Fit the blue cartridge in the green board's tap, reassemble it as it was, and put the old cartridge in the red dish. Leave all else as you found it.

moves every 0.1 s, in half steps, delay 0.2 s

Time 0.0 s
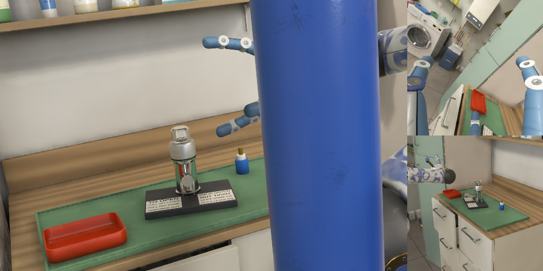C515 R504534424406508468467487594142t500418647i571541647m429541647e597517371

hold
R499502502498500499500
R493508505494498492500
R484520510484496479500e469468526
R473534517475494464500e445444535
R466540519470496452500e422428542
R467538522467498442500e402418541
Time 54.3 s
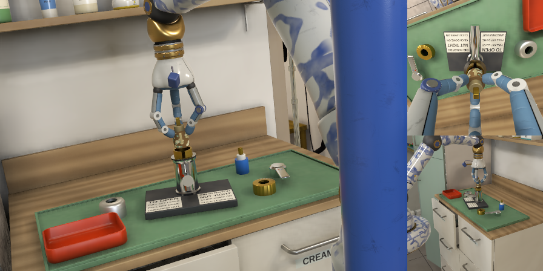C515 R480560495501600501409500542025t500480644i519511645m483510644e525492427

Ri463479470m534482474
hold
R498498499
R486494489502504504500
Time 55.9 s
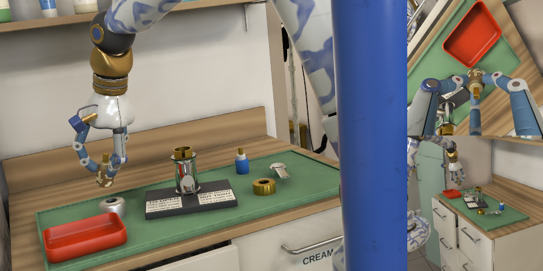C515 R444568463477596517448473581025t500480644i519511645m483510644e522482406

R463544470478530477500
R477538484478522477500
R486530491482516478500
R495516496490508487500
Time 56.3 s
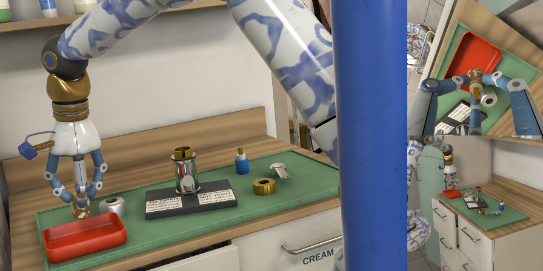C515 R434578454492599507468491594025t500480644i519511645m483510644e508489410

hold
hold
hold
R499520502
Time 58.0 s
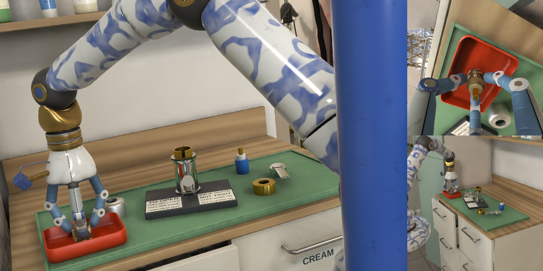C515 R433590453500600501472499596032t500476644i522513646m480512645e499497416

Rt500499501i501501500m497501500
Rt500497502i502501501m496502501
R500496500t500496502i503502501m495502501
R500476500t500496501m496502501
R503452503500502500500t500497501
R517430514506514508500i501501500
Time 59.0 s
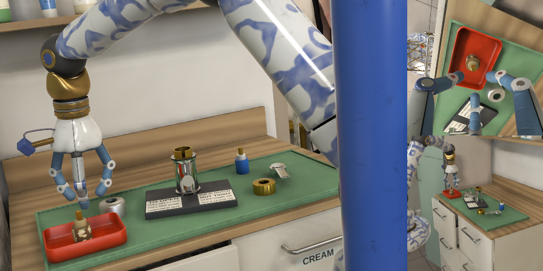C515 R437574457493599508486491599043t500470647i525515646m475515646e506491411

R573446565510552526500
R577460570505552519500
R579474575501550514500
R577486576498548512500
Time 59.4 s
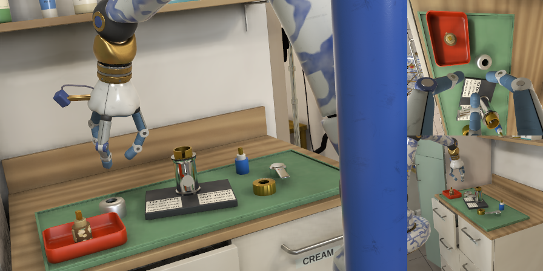C515 R451561470479595522525484595043t500470647i525515646m475515646e520481403

R579494577498548509500
R582498577496548507500
R582500577495546506500
R579504577495544506500
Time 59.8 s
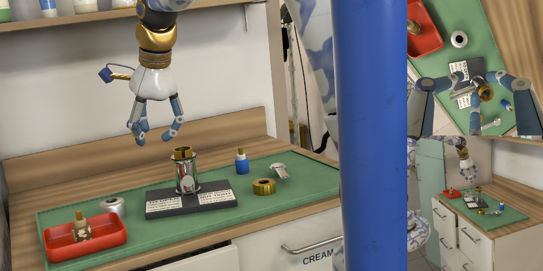C515 R468559486480594528558489580043t500470647i525515646m475515646e526480403

R579508577495544503500
R579514577490542502500
R577524576486540501500
R574536574481536498500
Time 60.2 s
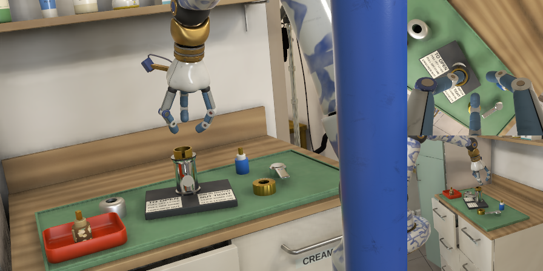C515 R485560503485595529582495558043t500470647i525515646m475515646e526482410

R571544571477530494500e497560593
R565550569474526491500
R562552566472524490500
R548546549476518491500
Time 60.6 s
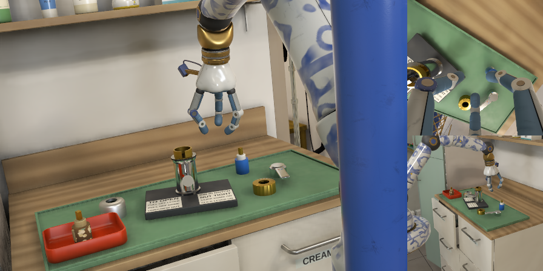C515 R502568517493598517593500536043t500470647i525515646m475515646e525491426

R535534536482512493500
R520516519
R506506508498502499500
R500498500
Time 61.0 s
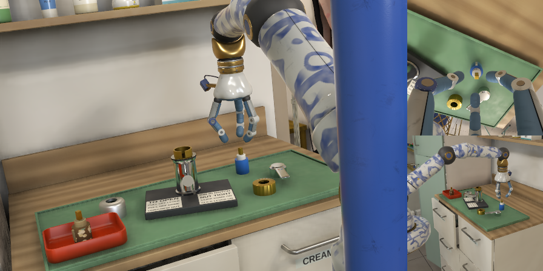C515 R511576527500600501597500524043t500470647i525515646m475515646e525510445

hold
R500502500
R501518498
R501536496500498500500
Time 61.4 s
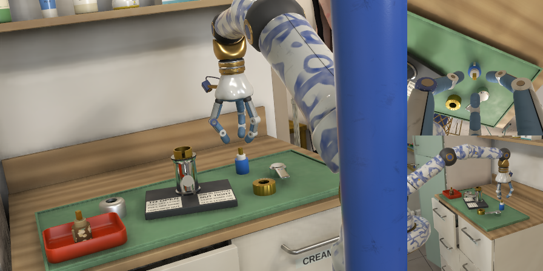C515 R511577527500600501597500524043t500470647i525515646m475515646e526512446

R501546496
R500546497500498500500t500502500i498499500m501499500
R501540498t500504499i495497499m505497499
R500530500t500502500i499499500m501499500
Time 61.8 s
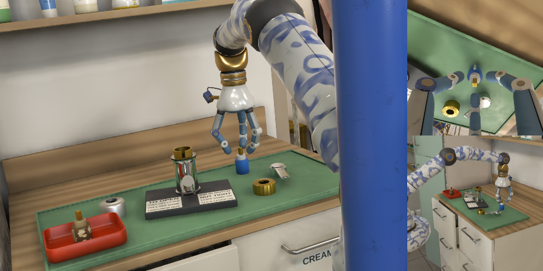C515 R512584526500600501597500525043t500470647i525515646m475515646e525512446

R500516500t500505498i494496498m506497498
R500506500t500500501i501500501m499501501
hold
Rt500500501i500500501m499500501
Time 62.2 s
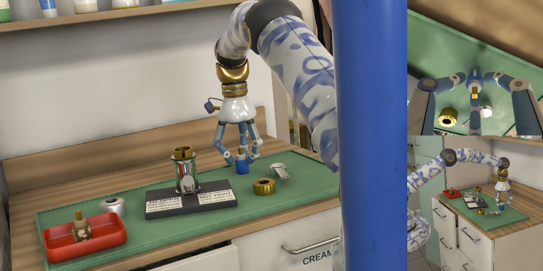C515 R512590526500600501597500525034t500475646i521512646m479512645e525513447

Rt500505500i496498500m506497500
Rm508495500
Rt500505500i495498500m504498500
Rt500501499i499499499m501499499
Rt500514494i483490491m516491491
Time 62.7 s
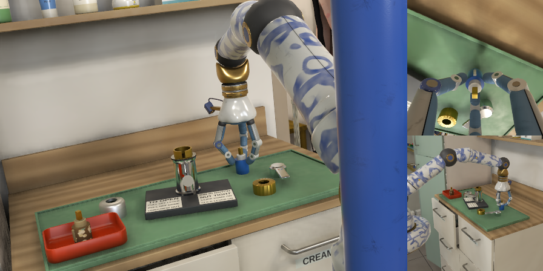C515 R512590526500600501597500525030t500477647i520511647m481511647e525513447

Rt500526486i469482478m530482478
Rt500527485i468482477m532481477
Rt500523487i472484481m528483481
hold
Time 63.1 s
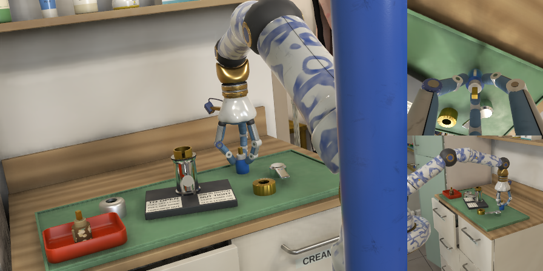C515 R512590526500600501597500525026t500479646i518510646m482511646e525513447

hold
R500476500
R500452500500496500500
R498434499501480498500
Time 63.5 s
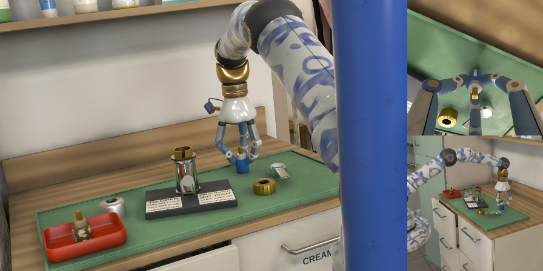C515 R512590526500600501597500525025t500479646i518511646m482511646e525513447

R498430496501458498500t500524487i471482479m530482479
R492436491500432500500t500527484i468480475m533480475
R486448486500410500500t500530482i465478471m536479471
R478456479500400500500t500531481i463478469m537478469
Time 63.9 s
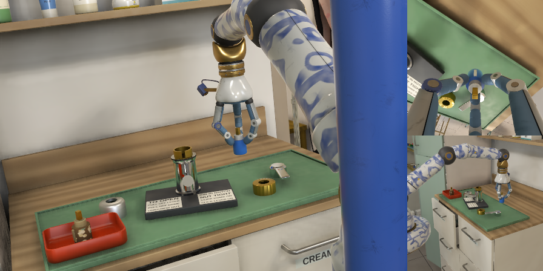C515 R511576526501600502589499545025t500479646i518511646m482511645e526510445

R472460472498398499500
R467464465498398499500
R460468460500400500500
R454470452500398500500
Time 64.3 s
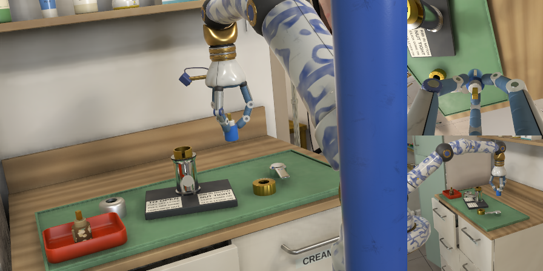C515 R506567521501600501537499593025t500480646i518511645m483511645e527506442

R448472447500398500500
R440476441498398499500
R437478435498400499500
R435482434500404500500
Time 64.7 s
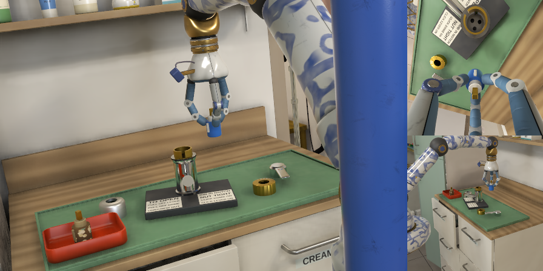C515 R496561511500600502464499593025t500480646i518511645m483511645e527499435

R438488437500414500500
R452504451498436499500
R470516470498460499500
R487516487499482502500t500529482i466479472m534478472
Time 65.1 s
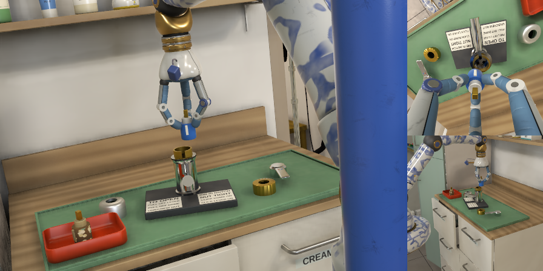C515 R482558498501600502414500552025t500480646i518511645m483511645e525493428

R495506496499494502500t500523487i471482480m528482480
Rt500522488i473483481m527483481
hold
hold
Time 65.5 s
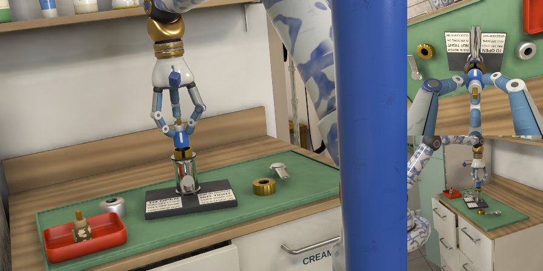C515 R480561495501600501408500540025t500479646i518511646m482511645e525492427

R503506500500502500500
R503516500498502499500
R501522498498502499500
R500526500
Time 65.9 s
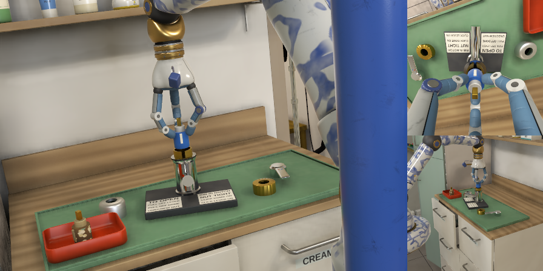C515 R480562495501600501409500541025t500479646i518511646m482511645e525492427

R500528500500494500500
R500526500500490500500t500517492i479487487m521486487
R500516500500492500500t500506498i492495497m508495497
Rt500499500i501500500m500501500
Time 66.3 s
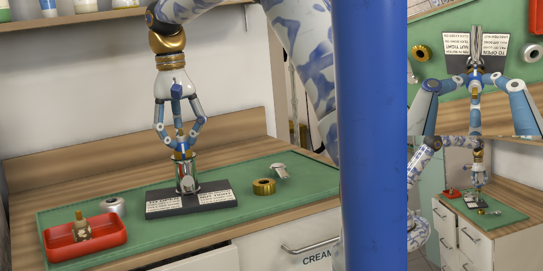C515 R480567495501600500408501539025t500479646i518511646m482511645e524493428

Rt500499500i501501500m499501500
Rt500499499i501501500m499501500
Rt500499499i501501499m498502500
hold
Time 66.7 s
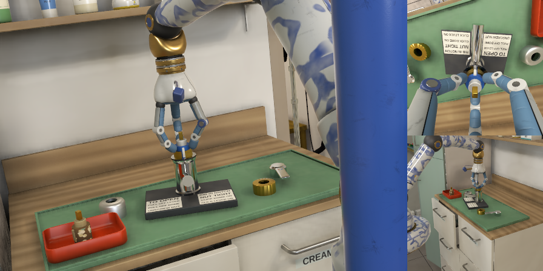C515 R480568495501600500407501536030t500477646i520512646m481512646e525493428

Rt500499500m499501500
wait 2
R500474500t500494501i506503501m494503501
R503450500t500487501i511506501m488506501
R517434498i511506501m488506501
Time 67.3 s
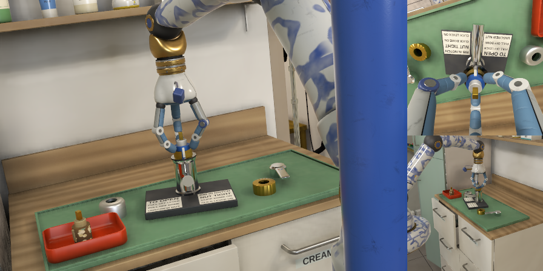C515 R480568495501600500407501537033t500475646i521512645m479513646e525493428

R538436498t500491500
R571466496500502500500
R593504493500504500500i502501500
R603530494500504500500
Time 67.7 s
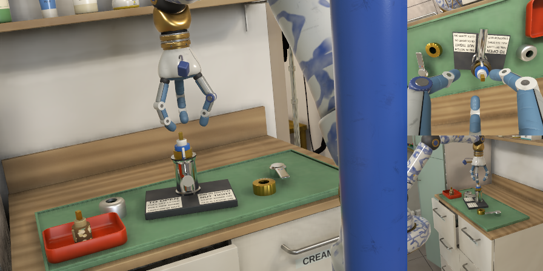C515 R485556495501600500407501537058t500462647i532518646m468519647e527490426

R602542493500504500500
R593558493500504500500
R583572496501504498500
R564584498
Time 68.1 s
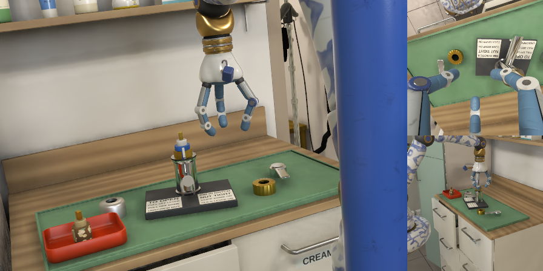C515 R507563493500600501408500539060t500461646i533519646m467519647e536485419

R547590497500502500500e520508516
R530580498500502500500
R516562500
R504534498
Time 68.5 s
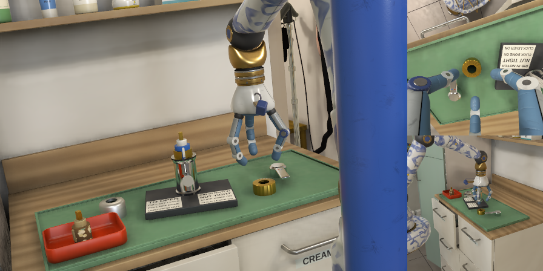C515 R519580492501600501409500541060t500461646i533519646m467519647e541485420

hold
hold
hold
R500520500500502500500
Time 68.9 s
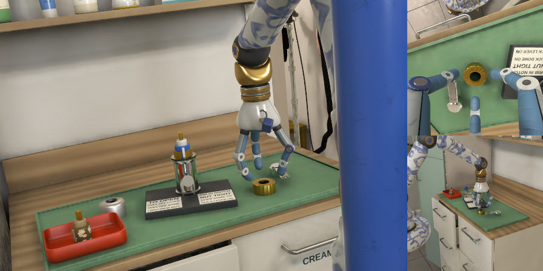C515 R520587492501600501409500541060t500461646i533519646m467519647e542486422

R500538500t500502500i498499500m502499500
R500542500t500503500i496498499m504497499
R500532500t500509498i488493497m512493497
R500520500t500502500i498499500m502498500
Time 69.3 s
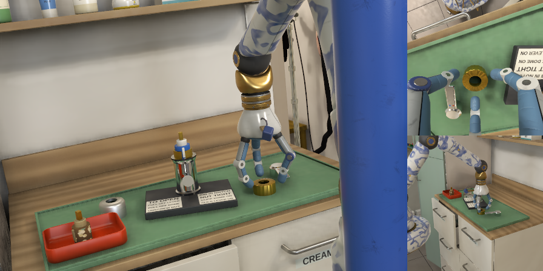C515 R520592492501600501409500542059t500462646i532519646m468519647e541487424

Rt500499501i502501501m498501501
Ri505503501m494504501
Rt500502501i499500501m501500501
Rt500505500i496498500m504498500
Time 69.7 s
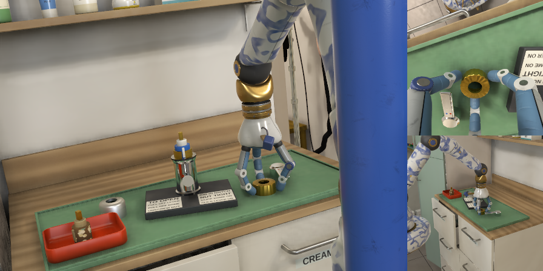C515 R520595492501600501409500542052t500465646i529517646m471516646e541489426

Rt500506499i491495500m507496500
Rt500506500i496497500m505497500
Rt500501500i501500500m501499500
Rt500513495i485491493m516491493
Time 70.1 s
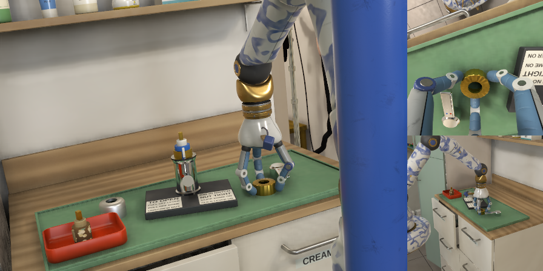C515 R520595492501600501409500542045t500469647i527515647m474515647e541489426

Rt500526488i469482482m531482482
Rt500533483i461478473m538478473
Ri461478473m538478473
Rt500531483
Rt500530484
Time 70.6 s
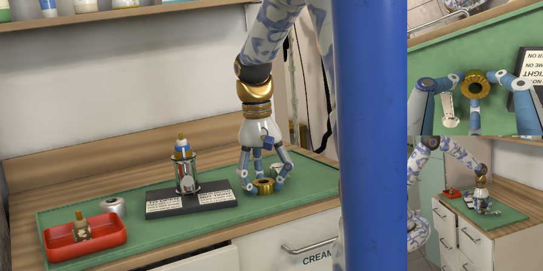C515 R520595492501600501409500542041t500472646i525515646m475514646e541489426

Ri463478474m538479473
hold
R500496500
R500476500
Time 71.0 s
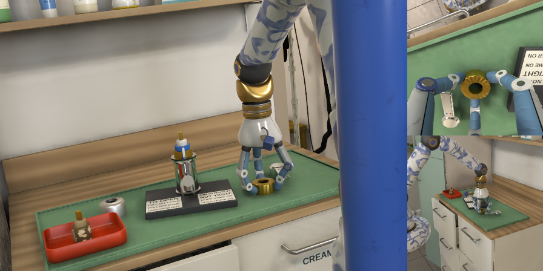C515 R520595492501600501409500542041t500473646i525515646m475514646e541489426

R500452500500494500500
R497430500500466500500
R492418501500434500500
R484416500500412500500
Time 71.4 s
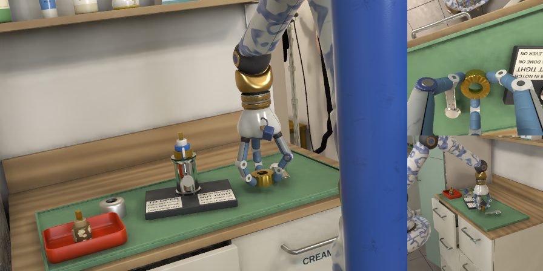C515 R520589492501600501408500538041t500473646i525515646m475514646e541487424

R476420501500402500500
R465430502498400499500
R458436504500398497500
R448444504500396500500
